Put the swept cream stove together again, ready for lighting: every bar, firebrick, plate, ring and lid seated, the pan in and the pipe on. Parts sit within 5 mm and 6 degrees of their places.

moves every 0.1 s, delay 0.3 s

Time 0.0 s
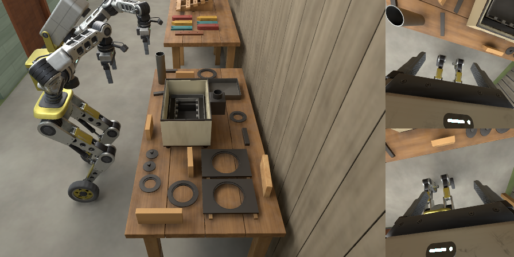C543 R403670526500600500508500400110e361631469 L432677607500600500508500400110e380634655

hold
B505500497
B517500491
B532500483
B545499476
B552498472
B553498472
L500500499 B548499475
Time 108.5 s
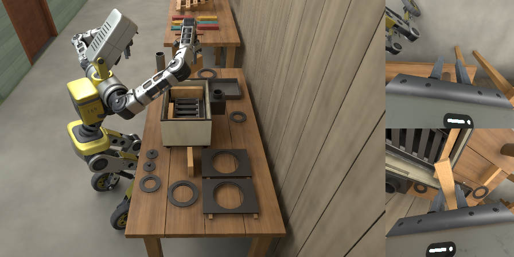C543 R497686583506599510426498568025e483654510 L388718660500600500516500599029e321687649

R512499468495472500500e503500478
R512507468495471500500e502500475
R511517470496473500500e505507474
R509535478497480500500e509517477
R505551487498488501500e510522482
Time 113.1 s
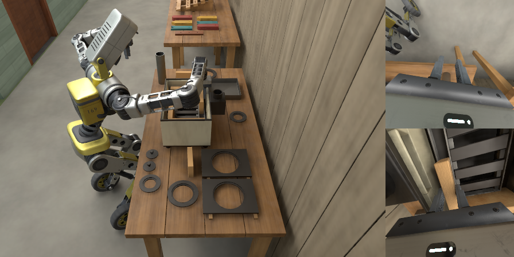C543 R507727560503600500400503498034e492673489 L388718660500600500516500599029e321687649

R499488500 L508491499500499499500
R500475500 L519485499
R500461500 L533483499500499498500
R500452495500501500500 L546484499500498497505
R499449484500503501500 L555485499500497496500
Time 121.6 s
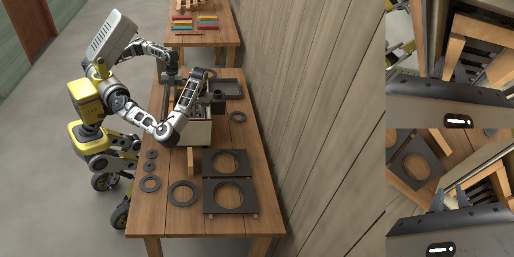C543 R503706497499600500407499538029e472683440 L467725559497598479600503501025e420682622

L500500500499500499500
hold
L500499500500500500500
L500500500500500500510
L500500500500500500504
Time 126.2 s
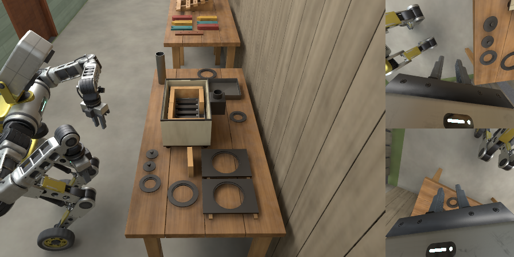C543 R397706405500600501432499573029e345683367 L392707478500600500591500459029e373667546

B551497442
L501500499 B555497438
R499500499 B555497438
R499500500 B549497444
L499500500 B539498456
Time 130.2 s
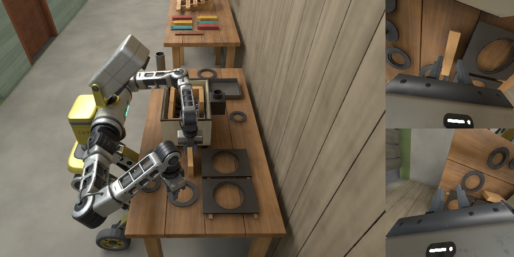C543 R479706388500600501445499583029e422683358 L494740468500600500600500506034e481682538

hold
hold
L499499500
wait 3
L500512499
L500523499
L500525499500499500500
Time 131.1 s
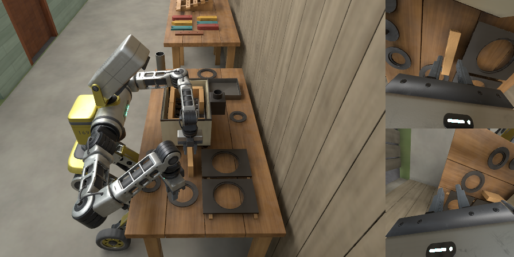C543 R479706388500600501445499583029e422683358 L494739468500600500600500506034e481682539

L500519499
L500511500
L500504500500500499466
L500500500
L500500500500500500500
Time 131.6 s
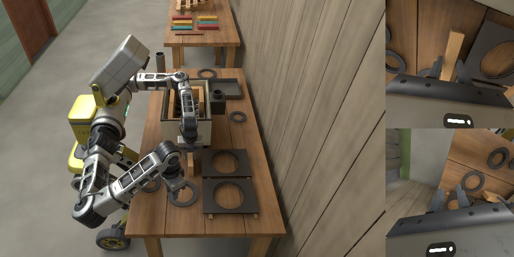C543 R479706388500600501445499583029e422683358 L494750467500600500600500506034e481687538

hold
L500498500
L500489501
L501476502
L501460503
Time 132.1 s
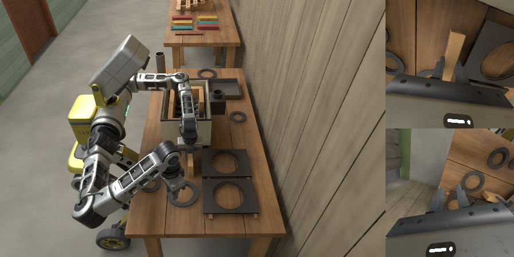C543 R479706388500600501445499583029e422683358 L494750467500600500600500506025e481687538

L501448506
L502440509
L503437510
L503437511
L503437512
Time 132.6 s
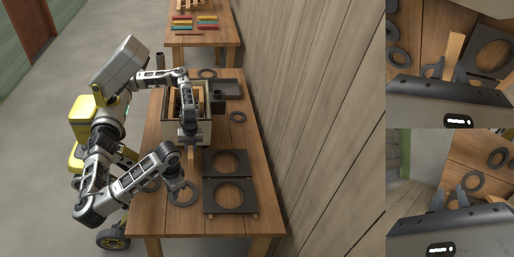C543 R479706388500600501445499583029e422683358 L494731469500600500600500506025e480676541

L504439515499501500500e489469507
L505443521e484463512
L509459536e483467527
L512476550499501500500e487484541
L514493558e492501548
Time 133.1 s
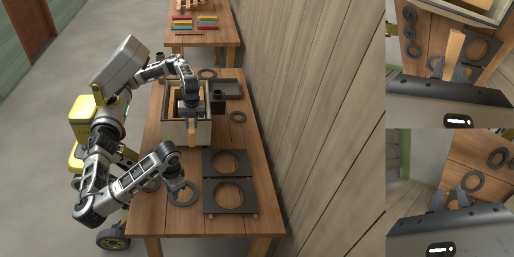C543 R479706388499600501445499583029e422683358 L496695478500600499600500505025e474658545

L514504560499501500500e493511550
L514509560499501500500e491514548
L514510558499501500500e488515544
L513515552499501500500e488516538
L510520542499501500500e489517531
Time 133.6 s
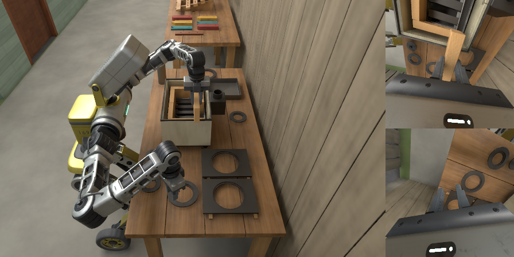C543 R479706388500600501445499583029e422683358 L503691509500600497600500503025e468658570

L506522526e494516520
L502519510e497510510
L501510502
L500502500
hold
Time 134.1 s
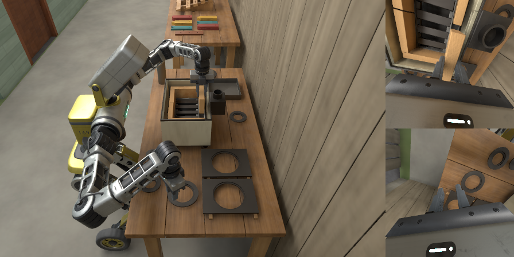C543 R479706388500600501445499583029e422683358 L508702528500600495600500502025e464667584

hold
hold
L499503499
L499507499
L500506502
L500502504
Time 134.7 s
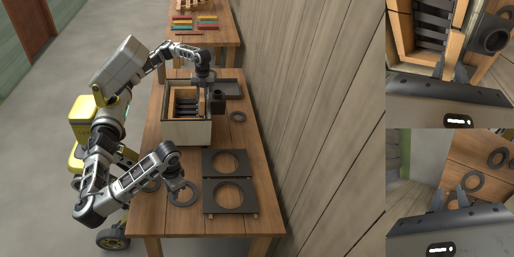C543 R479706388500600501445499583029e422683358 L507705527500600495600500502025e464667585

L500504502503500499500
L499510499505501499500
L498520498503501498500
L499528499501500498500
L499527500
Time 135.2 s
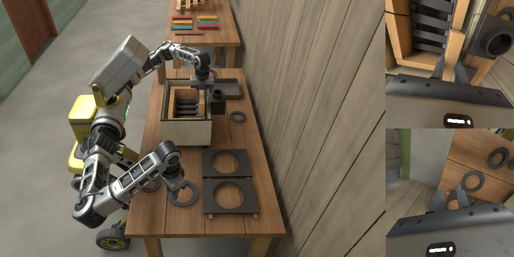C543 R479706388500600501445499583029e422683358 L507710528501600500600499501025e464669585

L500521499
L502511500
L503503500
L503501500500500499500
L500504500
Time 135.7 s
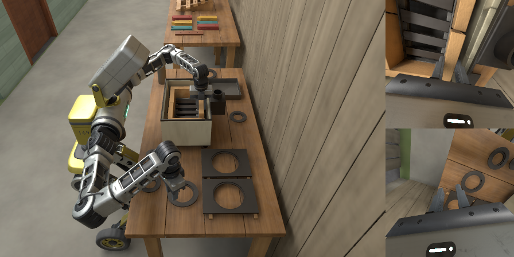C543 R479706388500600501445499583029e422683358 L507722528502600500600498501025e465674586

L499507500
L499508500
L499507500500500501500
L500506500
L500503499
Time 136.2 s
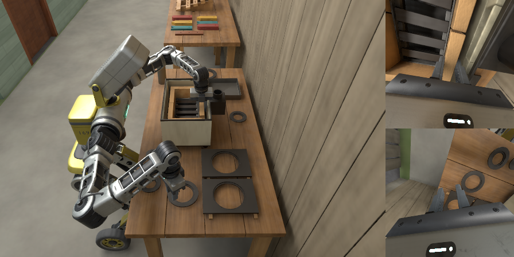C543 R479706388500600501445499583029e422683358 L508725528503600500600497501025e465676587

hold
hold
hold
L500500500500500500510
L500500500500500500504
hold
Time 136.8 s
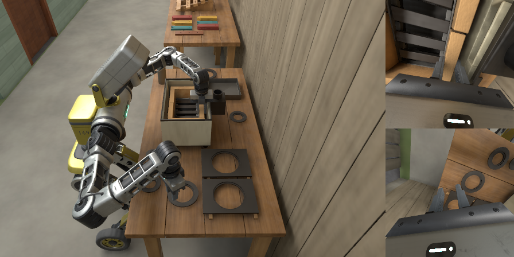C543 R479706388500600501445499583029e422683358 L508727528502600500600498501025e465677587

hold
L499495501
L500486501
L500474500
L500464499e498480495
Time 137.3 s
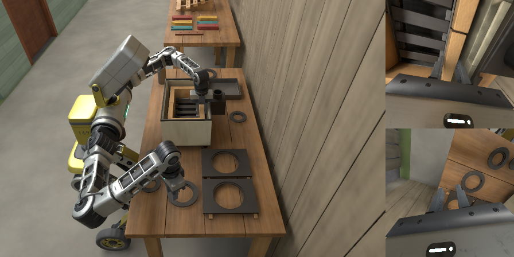C543 R479706388500600501445499583029e422683358 L508726528502600500600498501029e465676587

L500463500500500501500e499482494
L499469500500500502500e500487494
L499480500500500502500e500491495
hold
hold
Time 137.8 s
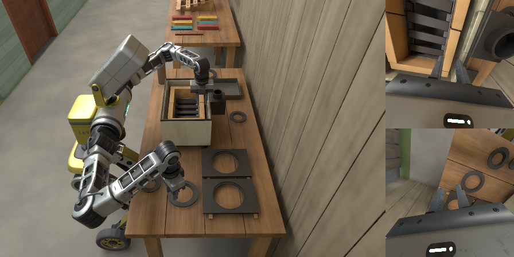C543 R479706388500600501445499583029e422683358 L508710528501600500600499501029e465669584

hold
L500500500
B499500501
B497500508
B494500521
B491500536
R500500501 L500500501 B488499550
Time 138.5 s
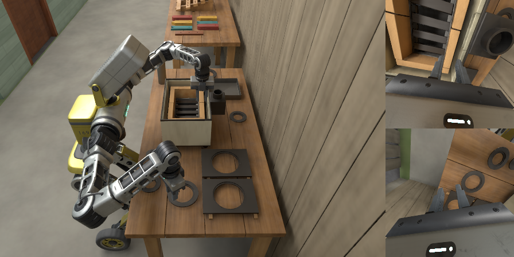C543 R479706388500600501444499583029e422683359 L507707528500600500600500502029e463668584

R501500501 L499500501 B485499560
L499500501 B483499567
B482499570
B482499570
R500500500 B483499566
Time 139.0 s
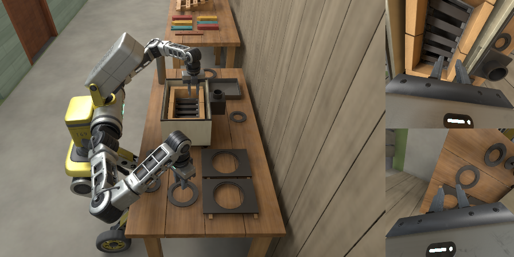C543 R489706404499600501431499572029e440682366 L492707546500600500598500519029e436668595

B485499559
B488499549
R500500499 B491500536
L501500499 B495500522
R500500499 B497500507
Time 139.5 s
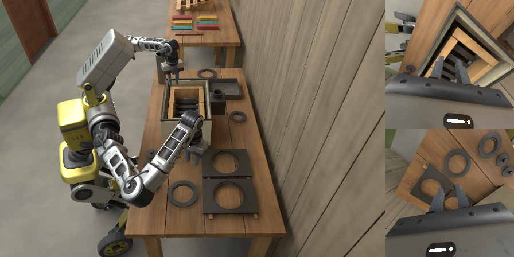C543 R498706430499600500414499552029e459682379 L463707568500600500590500544029e400668601

R500500499 B490500495
R499500499 B476500487
B461501481
B450501476
R499500499 L500499499 B444501473
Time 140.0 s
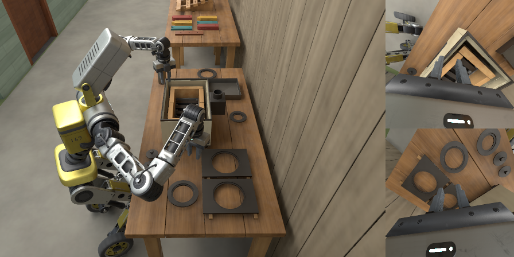C543 R494706430499600500413499550029e455683377 L457708567500600500589500546029e393668598

B442501472
B444502473
B450501476
B461501481
R502500501 L501501501 B475500487
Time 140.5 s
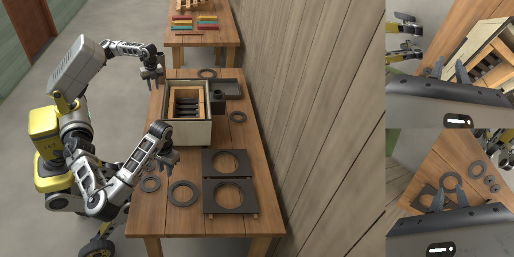C543 R461706405499600501419499558029e417683357 L438707546500600500593500537029e378668583

B490500494
B504500491
B515500477
R500501499 L501501499 B523499459
B530499445
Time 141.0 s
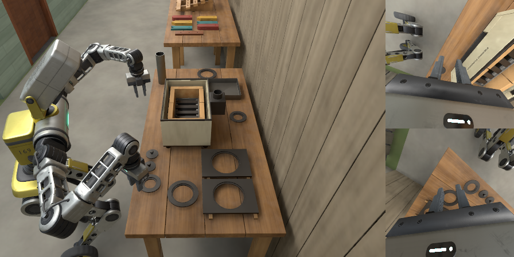C543 R447706396500600501421499562029e401683350 L430707538500600500594499533029e373668577

B534498437
R500500500 L501500500 B535498436
B532498441
B527499450
B519499465
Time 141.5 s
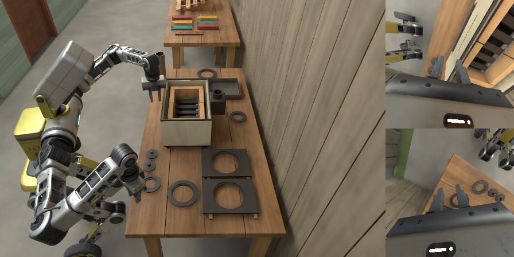C543 R447706381500600501434499575029e392683343 L457708523500600500599500515029e411668571

B509499483
R500500501 B507500496
R501499501 L498499501 B517500501
B533500501
L502502500 B546500500
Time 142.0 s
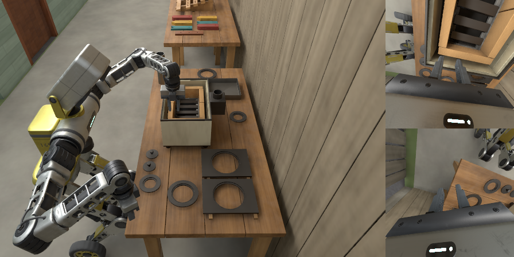C543 R445706369500600501445499583029e388683340 L474707508500600500600500501029e432668565

B553500500
B554500500
B548500500
R499500500 B536500500
B520500500
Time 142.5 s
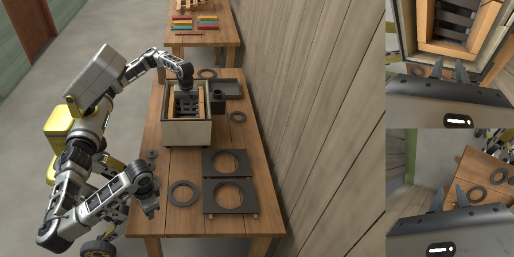C543 R467706370500600501445499583029e412683340 L495707509500600500600500501029e455668565

hold
hold
hold
hold
hold
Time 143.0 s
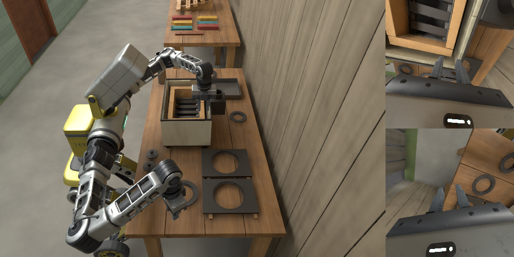C543 R480706370499600501445499583029e423683340 L509707509500600500600500501029e466668565

hold
R503498503500496500500
R508496506500490500500
R514502510500483500500
R518510513500477500471
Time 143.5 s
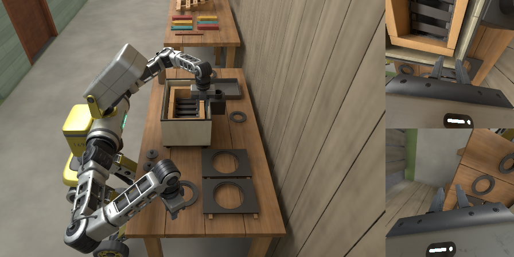C543 R480705370500600501443499582029e423682340 L508707509500600500600500501029e465668566

R521515515500473500500
R522517517500471499500
R523519518500471499500
R523520517501471500500
R523521517501470500500e521496509
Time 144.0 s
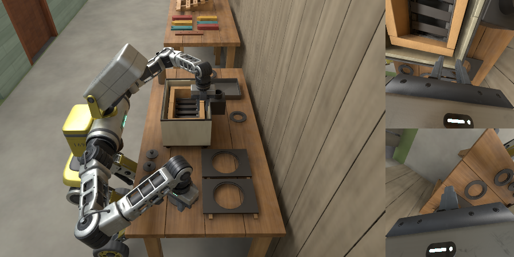C543 R490711378499600500413499550000e432679343 L508707509500600500600500501029e465668566

R523521517500470499500e519495509
R523521517500471499500e521499510
R523521517500471499500e522502511
R523521517500470499500e522502512
R523521517500470500500
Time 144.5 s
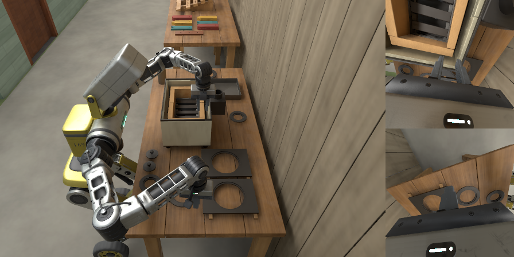C543 R503722387499600500400499496000e443678348 L508707509500600500600500501029e465668566

R523521517500471500500
R523521517500471499500
R523521517501470499500
R523521517501470500500
R523521517500470500500
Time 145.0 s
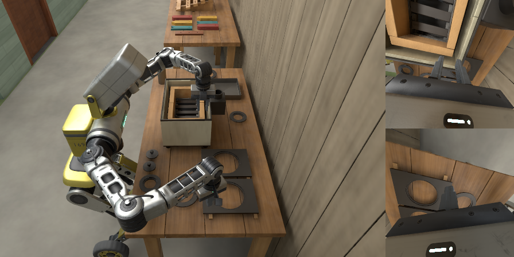C543 R516734397500600500418500443000e456680356 L508707509500600500600500501029e465668566

R523521518500471499500
R523521517500471499500
R523521517500471499500
R521519516500472499500
R518517514500475500500
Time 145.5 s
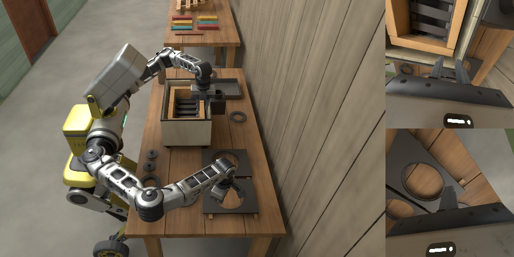C543 R529747407500600500466500406000e468685367 L508707509500600500600500501029e465668566

R514513510500481500500
R510509507500487499500
R505504504
hold
R500500500500500500500
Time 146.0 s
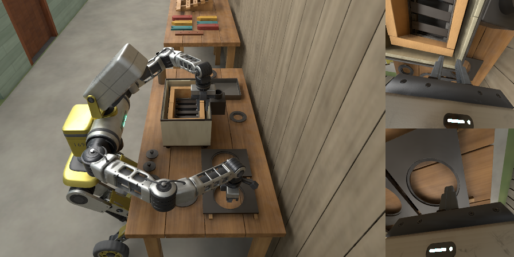C543 R537754413500600500500500400000e475690378 L508707509500600500600500501029e465668566

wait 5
R499500499
hold
hold
hold
R501509499e502501502
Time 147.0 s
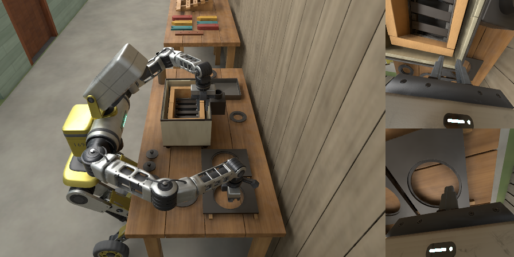C543 R537754413500600500501500400000e475690378 L508707509500600500600500501029e465668566

R501517497
R501517490
R501512482499500500500
R501506480
R501502483500500500500
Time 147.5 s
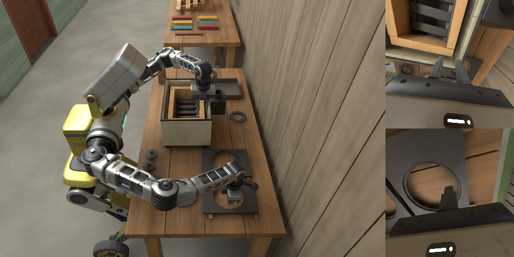C543 R538760410500600500501500400000e475692378 L508707509500600500600500501029e465668566

R500502486
hold
hold
hold
hold
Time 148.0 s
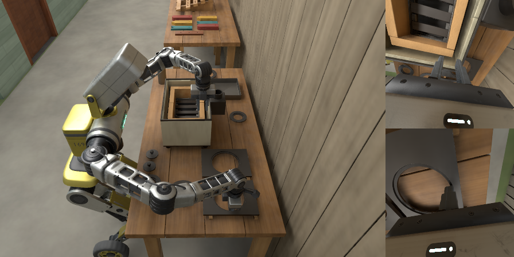C543 R538761406500600500502500400000e474693376 L508707510500600500600500502029e465668566

hold
Le496490499
Le492480498
Le490476497
Le490475495
Le490475493
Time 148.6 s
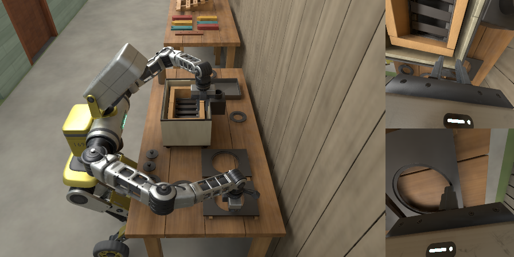C543 R538761405500600501502500400000e473693375 L508707510500600500600500502029e464663565

Le490476492
Le490477490
Le489477489
Le489477487
Le490478486
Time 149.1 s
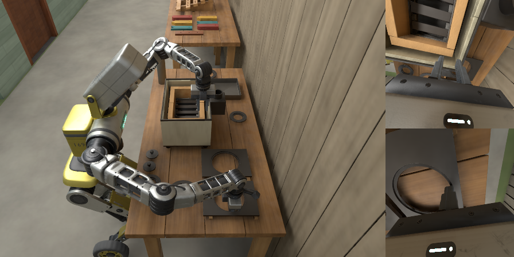C543 R538761405500600501502501400000e473693375 L508707510500600500600500502029e458650561

hold
hold
hold
R500499500 L502495498500504500500
R500496504 L506491496500509500500e506506500
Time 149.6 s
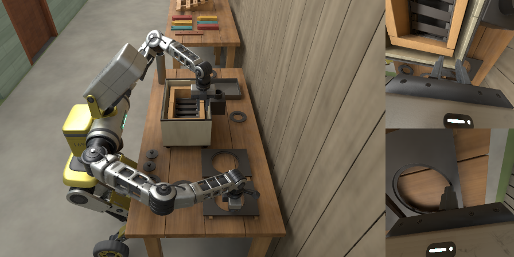C543 R538761405500600501502501400000e473693375 L508707509500600500600500501029e454642556

R500487508499500500500 L510492494500516500500
R500479513 L514497492500522500494
R500480528 L517500489500526500500
R500486546500501500522 L518503488500528500500
R500494558500502500500 L519505489500529500500
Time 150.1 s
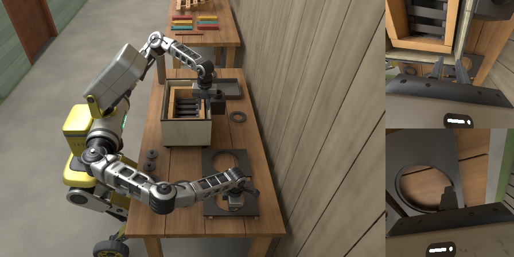C543 R538756408500600499502499400000e474690376 L512704507500600500598500479025e458645555

R500501562 L519507488500529500500
R500506559500502501500 L518510488500529500500
R500507553 L518513488500529500500e513512483
R499506540500501500500 L518517488500529499500
R499504527 L518523488500529499500
